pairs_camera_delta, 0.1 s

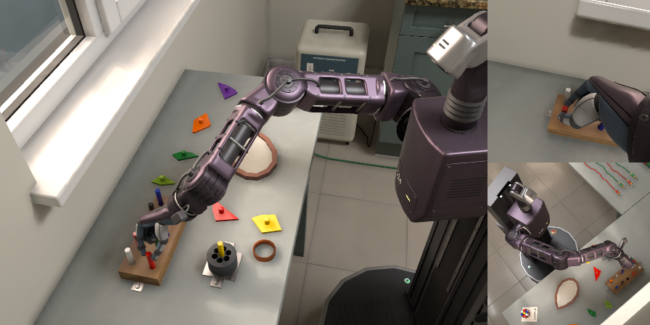R -193 185 971, -18 95 27, -90 -27 34, 5, tips 13 26 104, 13 52 105, 6 36 62, -8 34 56, -18 33 50. Base. Camera 874, -5 -71 -70

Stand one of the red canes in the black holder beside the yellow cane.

position x=+0 y=-5 z=-5 grip=-5 thumb thumb_x=+0 thumb_y=+6 thumb_z=-1 index index_x=+1 index_y=-6 index_z=-2 middle middle_x=+0 middle_y=+0 middle_z=-3 ring ring_x=+0 ring_y=+0 ring_z=-3 little little_x=+0 little_y=+0 little_z=-2 | base forward=+0 left=+0 turn_left=+0.0
